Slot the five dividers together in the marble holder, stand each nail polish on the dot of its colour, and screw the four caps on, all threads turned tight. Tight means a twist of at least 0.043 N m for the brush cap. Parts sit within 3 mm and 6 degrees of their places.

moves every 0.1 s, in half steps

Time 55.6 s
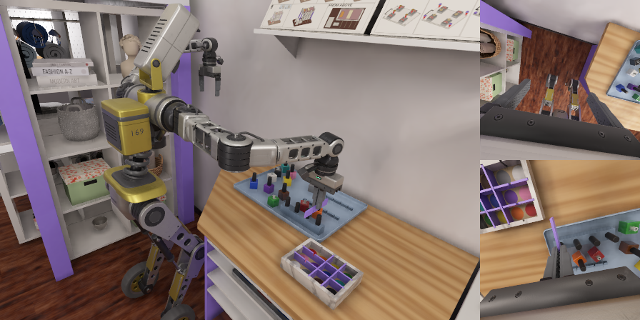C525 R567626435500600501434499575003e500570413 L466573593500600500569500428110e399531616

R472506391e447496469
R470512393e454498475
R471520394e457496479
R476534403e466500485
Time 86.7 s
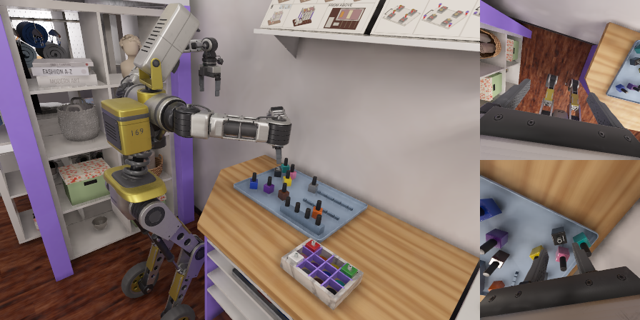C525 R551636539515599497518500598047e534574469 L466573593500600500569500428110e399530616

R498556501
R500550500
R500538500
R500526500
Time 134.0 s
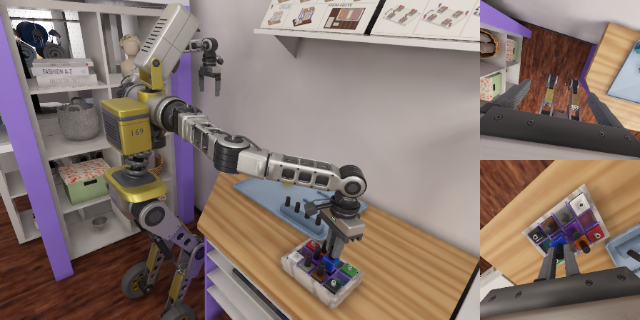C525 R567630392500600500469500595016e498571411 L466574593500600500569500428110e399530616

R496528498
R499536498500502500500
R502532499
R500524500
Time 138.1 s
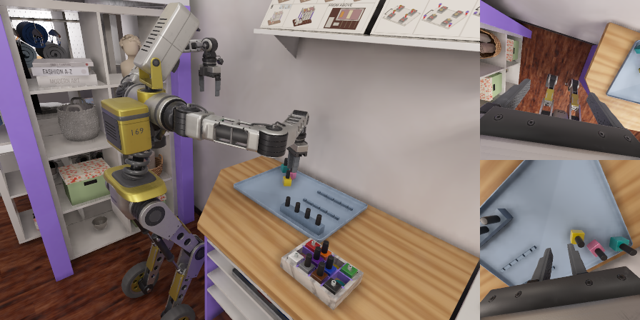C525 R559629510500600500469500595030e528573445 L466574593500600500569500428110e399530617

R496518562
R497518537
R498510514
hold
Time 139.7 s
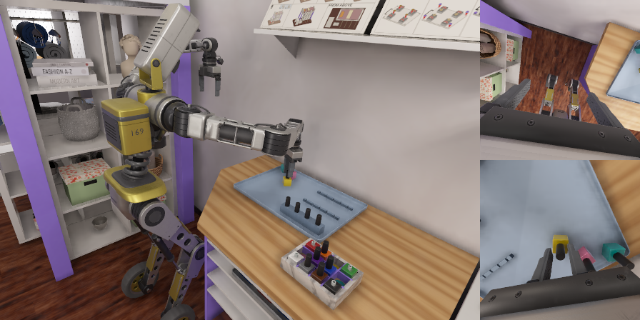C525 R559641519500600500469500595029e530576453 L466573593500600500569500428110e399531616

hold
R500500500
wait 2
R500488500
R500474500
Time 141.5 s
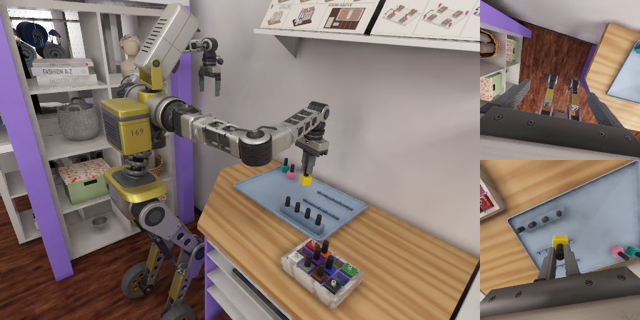C525 R565612470499600500446499584016e514570424 L466573593500600500569500428110e399531616

R518500390500482500500
R517500388499482498500
R517500388499482498500e466508471 Le498500501
R515498389500482500500
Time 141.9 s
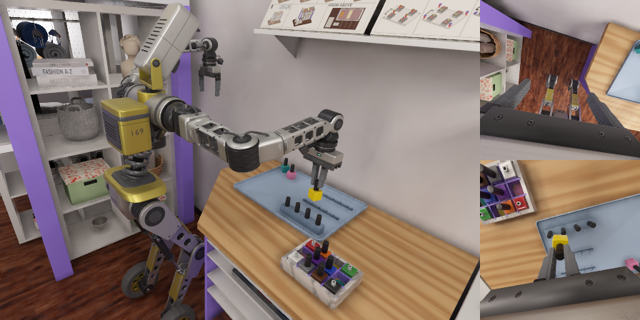C525 R568612446500600500435499576016e505571417 L466573593500600500569500428110e399531616

R516498391500484500500
R517500388500484500500
R517500388499484498500
R517500388499484498500
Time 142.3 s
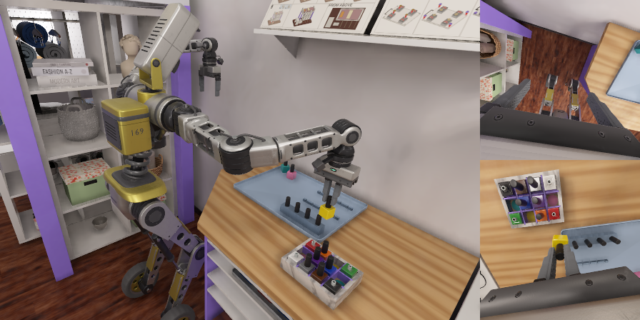C525 R571612422500600501426499568016e501571414 L466573593500600500569500428110e399531617

R516506391497484500500
R516516394498484501500
R516542414499488498500
R512570439499490498500
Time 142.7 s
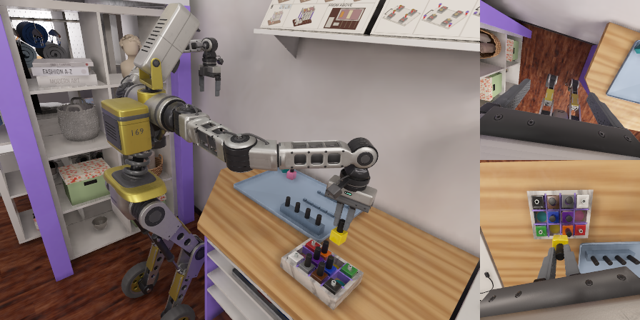C525 R574618401499600501420499560016e504571415 L466573593500600500569500428110e399531617

R507574465
R502560486499496498500
R500534497
R500512500
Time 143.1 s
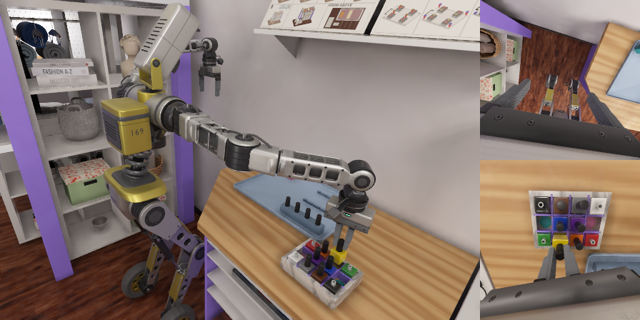C525 R574629398500600500418500558016e505571416 L466573593500600500569500428110e399530617

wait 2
R500500500
hold
R500506500500498500500
R500516500
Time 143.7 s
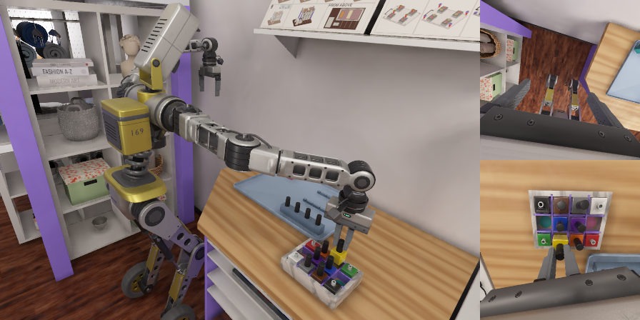C525 R574630398500600500418500557016e505571416 L466573593500600500569500428110e399530617

R500526500500498500500
R499534498
R499532498e505510504
R500526500
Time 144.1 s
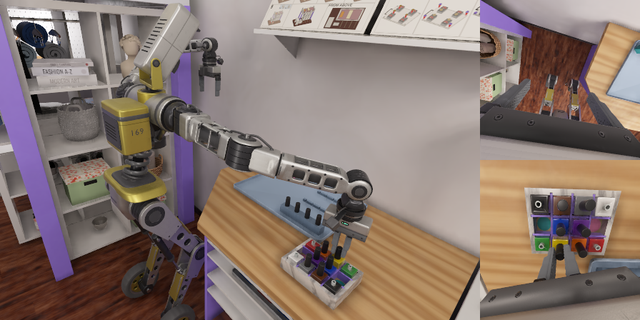C525 R574636398500600500418500557016e505572417 L466574593500600500569500428110e399531616

R501514502
hold
hold
R500502500501500502510
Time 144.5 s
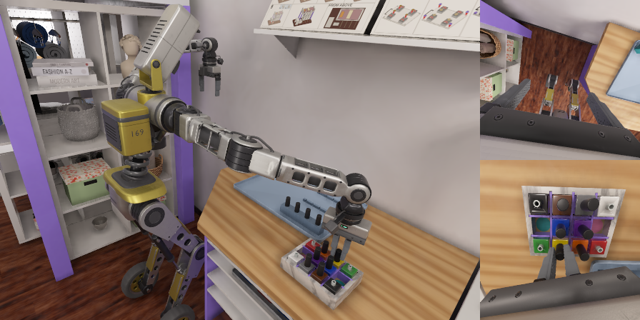C525 R574638398500600500418500557016e506573417 L466573593500600500569500428110e399531616

R500502500501500502508
R500498500500500500500
R500480500
R500458503
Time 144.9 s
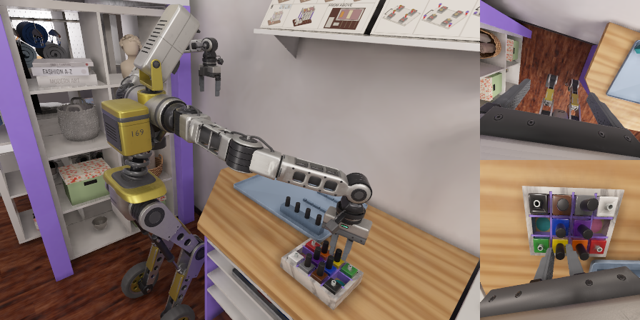C525 R574637398500600500418500557024e506572417 L466573593500600500569500428110e399531616

R497448527500494500500
R496452558500486500506
R494468582500480500500
R493484598500476500500e488504491 Le501500502
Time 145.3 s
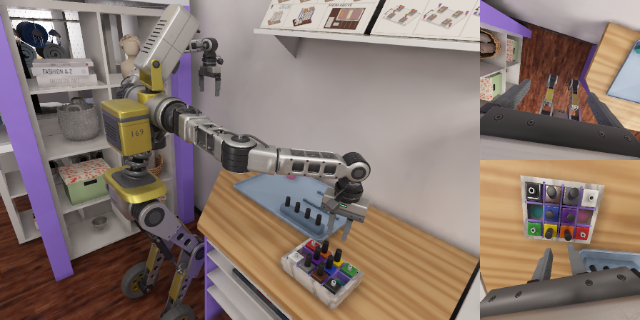C525 R574627409500600500413500549030e502571414 L466573593500600500569500428110e399531616

R493496605500474500500e494504499
R491500606501472502500e504500505
R491504606501472502500e510500510
R491506606501470502500e518502514
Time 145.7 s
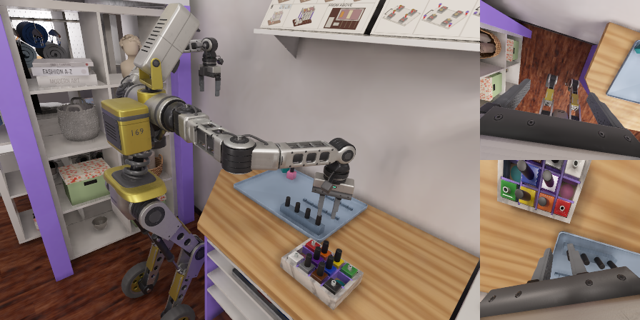C525 R572627431500600500405500531030e502572414 L466573593500600500569500428110e399531617

R493506608500468500500
R493506605500468500500
R493504605503468500500
R493504605503468500500
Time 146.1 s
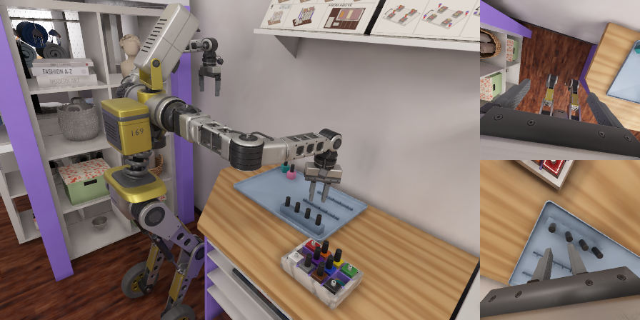C525 R571628454500600500400500507030e508572419 L466573593500600500569500428110e399531617

R491506606500468500500
R491506606500466500500
R491506606501466502500
R493506605501468502500
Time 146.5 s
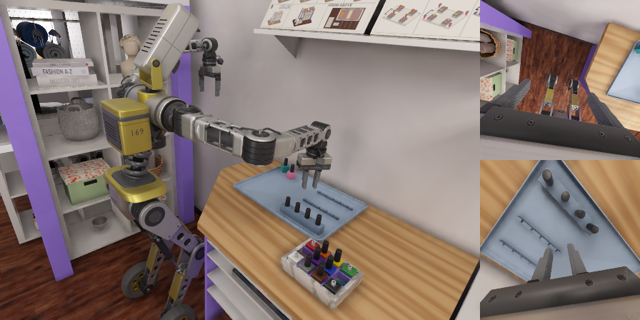C525 R570629477499600500402499482030e517572428 L466573593500600500569500428110e399531617

R493506605500468500500
R493504605502468499500e540496560
R491504606502470499500e539496566
R491506606500470500500e536496573
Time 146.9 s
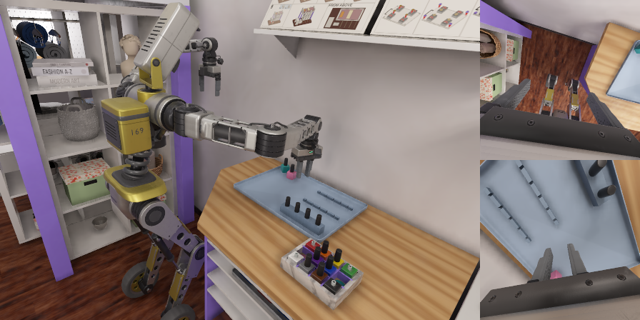C525 R569630499500600500408500460030e526571442 L466573593500600500569500428110e399530617

R491506606500472500500
R493504605502474499500
R492506600502476499500
R493506595500478500500
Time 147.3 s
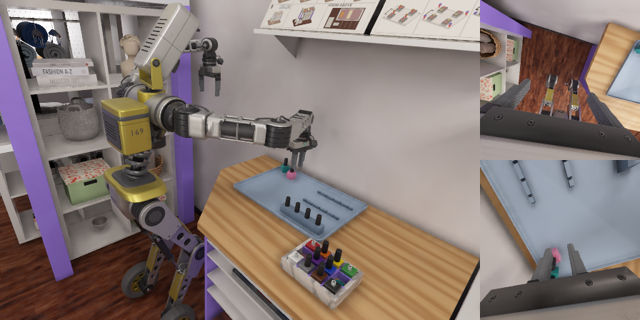C525 R567632522500600500418500442030e532572459 L466573593500600500569500428110e399531617

R494504576500482500500
R495502554500488500500
R499500528502494499500
R500500510
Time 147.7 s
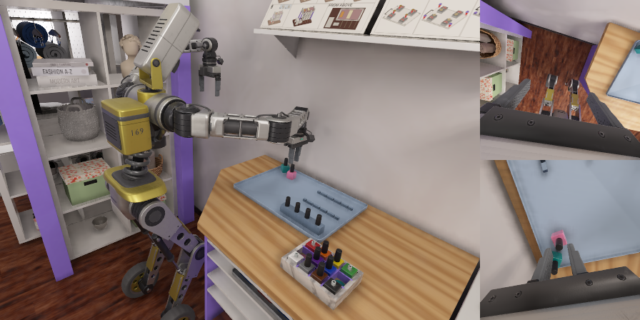C525 R566632534500600500424500435030e534572470 L466573593500600500569500428110e399531617

hold
hold
hold
R502510499
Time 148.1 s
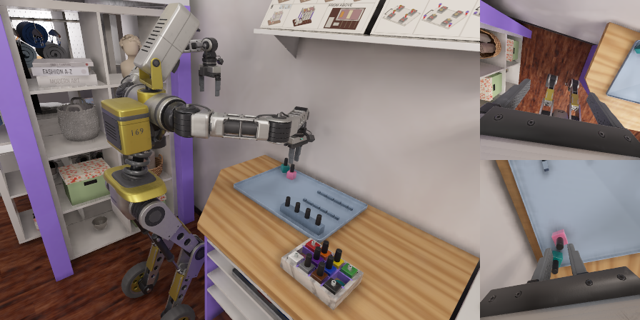C525 R566632534500600500424500435030e534572470 L466573593500600500569500428110e399531617

R503520498
R502530499
R500534500
R500530500
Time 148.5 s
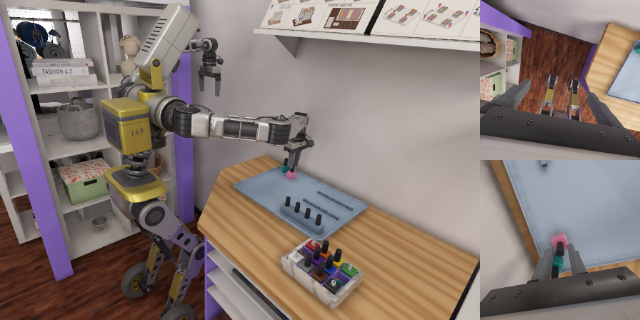C525 R567639534500600500424500435030e534575471 L466573593500600500569500428110e399531617

R500522500
R500510500
hold
hold
R500500500500500500470
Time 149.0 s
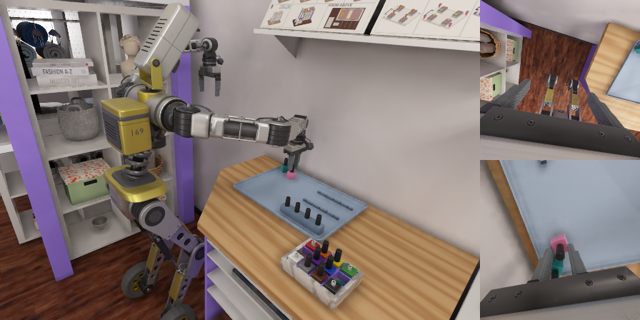C525 R567641534500600500424500435030e534576471 L466573593500600500569500428110e399531617

hold
hold
hold
R500492500
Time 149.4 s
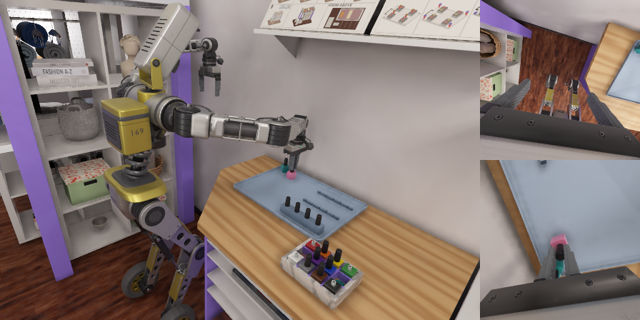C525 R567641534500600500424500435016e534576471 L466573593500600500569500428110e399531617

R500480500
R501460494
R500440483
R497430460501502502500
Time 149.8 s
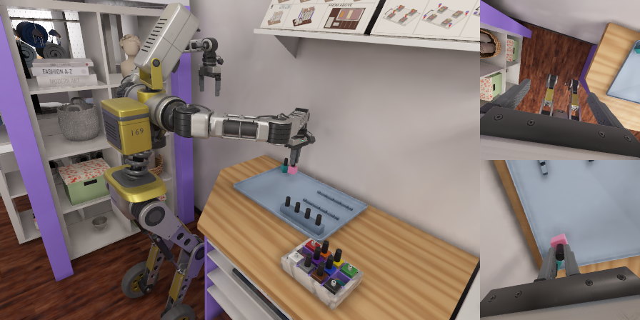C525 R567631532500600500424500435016e534573468 L466574593500600500569500428110e399531617

R494436432
R492450409498502501500
R489466398498502501500
R490480396500502500500
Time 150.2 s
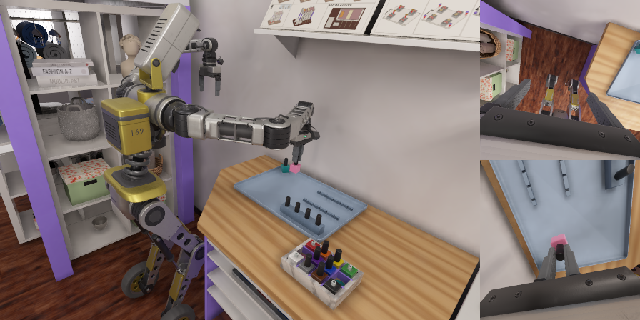C525 R564621512500600500423500436016e530570452 L466573593500600500569500428110e399531617

R492488392500504500500
R492492392
R490494393498502501500
R490496393498502501500
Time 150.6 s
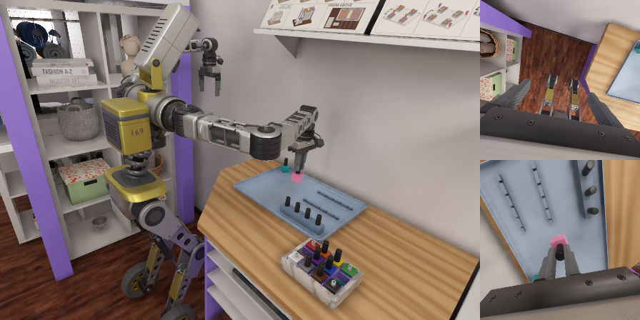C525 R562620489500600500422500438016e521570433 L466573593500600500569500428110e399531617

R492496392498504501500
R492496392
R490496393500504500500e441508441
R490496393e441514447 Le502504499
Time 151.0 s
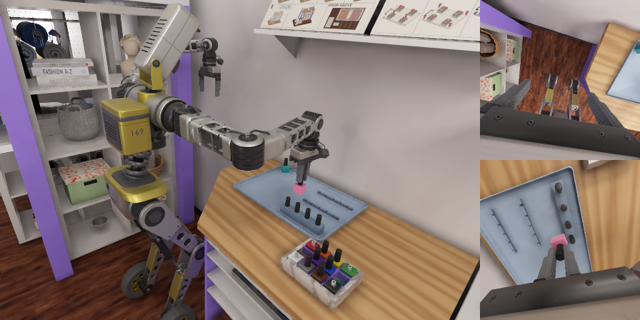C525 R560619466500600501420500440016e508571419 L466574593500600500569500428110e399531617

R492494392500502500500e443512457
R492494392498502501500e444510462
R490496393498504501500e449510468
R490496393
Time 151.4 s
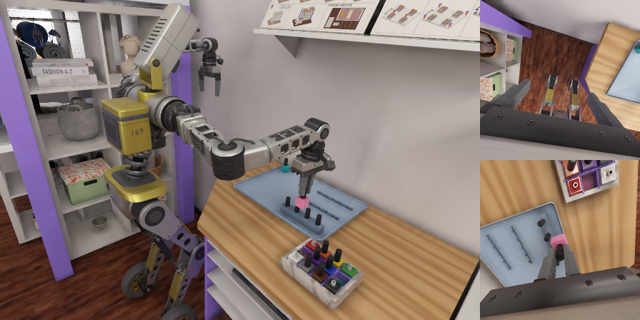C525 R557618442499600500419500441016e496574410 L466574593500600500569500428110e399531617

R492496392500504500500
R492502392
R490510393
R492520399497502500500e469508488
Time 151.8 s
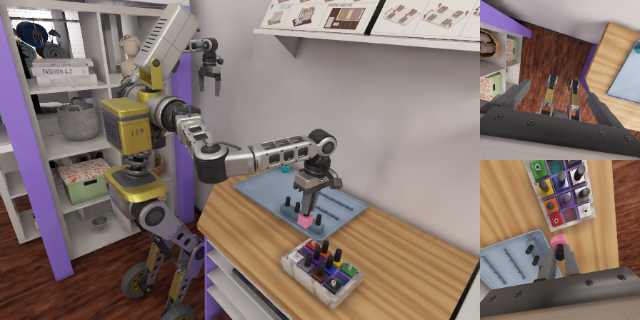C525 R555619419499600501418500443016e486574406 L466573593500600500569500428110e399531617

R492534409
R494544432500502500500
R497546460
R500534483
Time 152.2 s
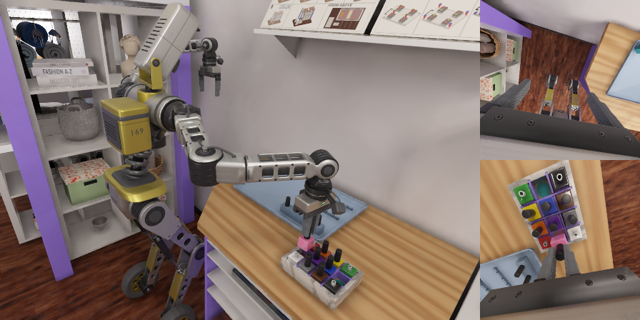C525 R554628407499600501417500443016e482576405 L466573593500600500569500428110e399531617

R499516496
hold
hold
hold
R503508500500504500500
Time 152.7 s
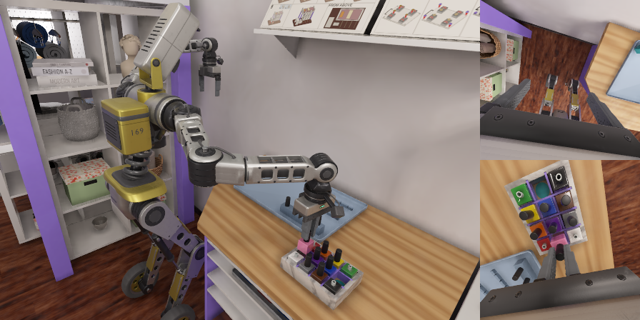C525 R554629406499600500417500444016e482576405 L466573593500600500569500428110e399531617

R503518500500506500500
R503530500
R501536502e501512502
R500532500
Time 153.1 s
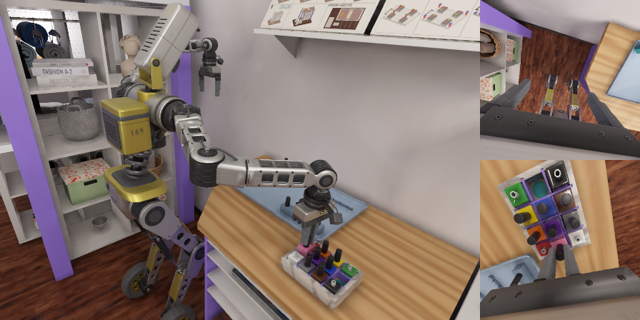C525 R554635407499600500416500446016e483577405 L466573593500600500569500428110e399531617

R500522500
R499512498
R500504500
hold
hold
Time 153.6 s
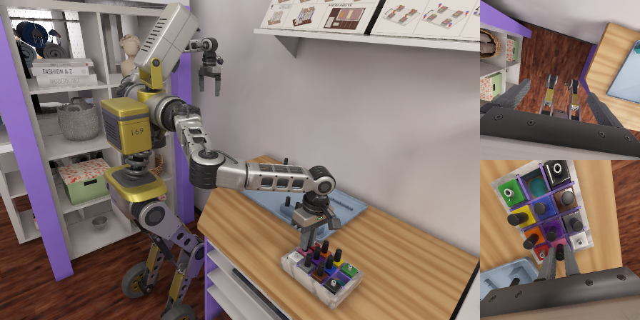C525 R554638406499600500416500446016e483578405 L466573593500600500569500428110e399531617

R500500500500500500510
R500500500500500500508
hold
hold
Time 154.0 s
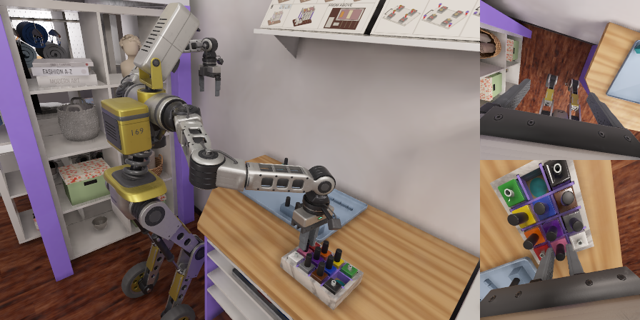C525 R554638406499600500416500446024e483578405 L466573593500600500569500428110e399531617

R500486500
R500464500
R500450520499496498500
R501450552499488498500
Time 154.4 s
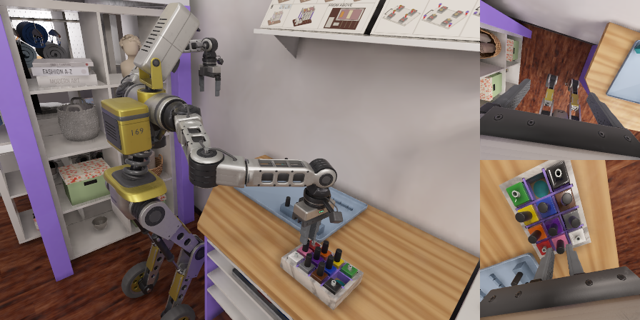C525 R554632408500600500417500445024e482576405 L466573593500600500569500428110e399531617

R502462580497482500506e514500505
R504478599496478498500
R505492608498474497500
R502500610498472497500
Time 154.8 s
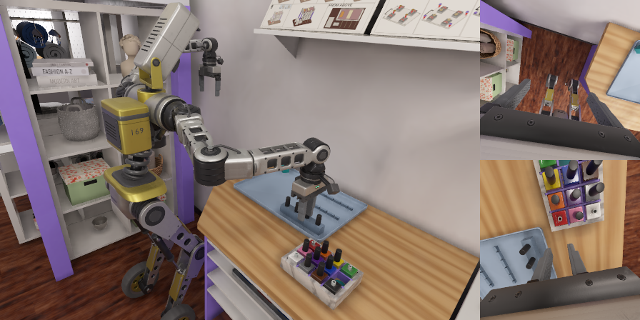C525 R555626428502600498426500432030e486576406 L466573593500600500569500428110e399531617

R503504612498472497500
R505504611498470497500e551496525
R505506611498470497500e553496528
R504506609498468497500e554496532
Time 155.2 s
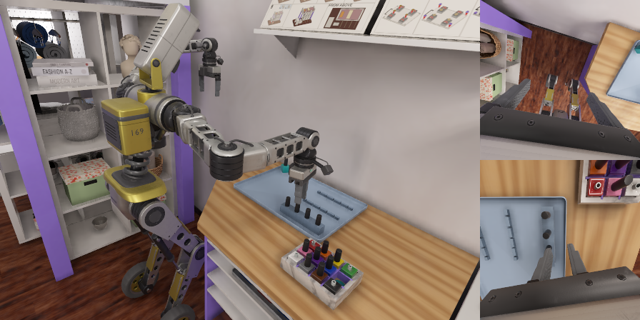C525 R557627452505600496443500418030e496574411 L466574593500600500569500428110e399531617

R504506609498468497500
R505504611499468496500
R505506611499468496500
R505506611499466496500
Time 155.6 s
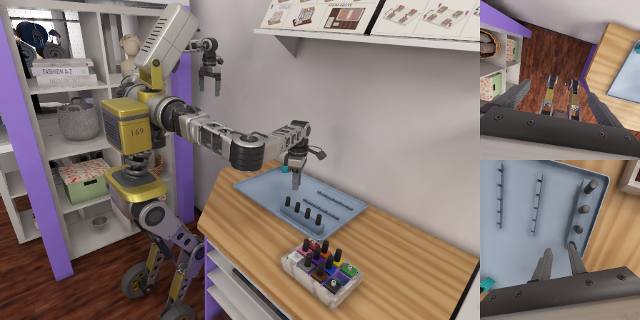C525 R558629475509600496464499407030e510572420 L466573593500600500569500428110e399531617

R505504611499466496500
R505504611501468494500
R505506611501468494500
R505506611501468494500
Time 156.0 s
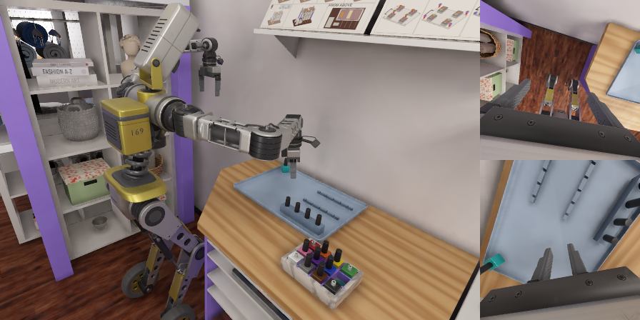C525 R559630499513599498488499401030e522571435 L466573593500600500569500428110e399531617

R505504614501468494500
R503504612501470494500e537492587
R503504612501472494500e532490593
R505504611501472494500
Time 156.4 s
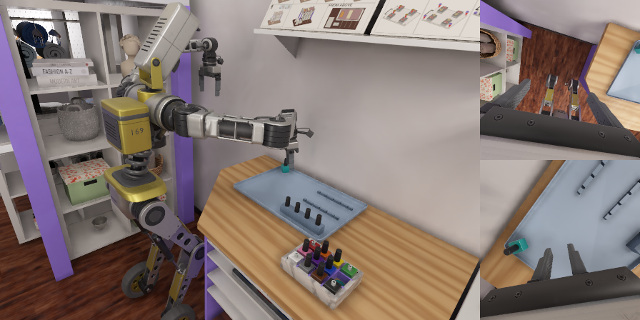C525 R561631523517598501511499401030e531569454 L466573593500600500569500428110e399531617

R504506609502474496500
R503506605502476496500
R504504589502482496500
R503502568502486496500
